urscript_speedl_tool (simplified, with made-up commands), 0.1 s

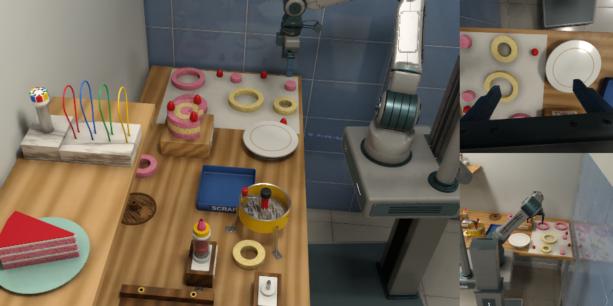R 228 979 1586, 0 100 0, 4 0 -100, 110. Base. Camera 2095, 2 66 75, 100 -3 0

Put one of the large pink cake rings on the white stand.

speedl(in_tool([0.004, -0.001, 0.004, 0.00, 0.00, 0.00]), a=5)
rq_move(0)
set_base([0.196, -0.004, -0.44])
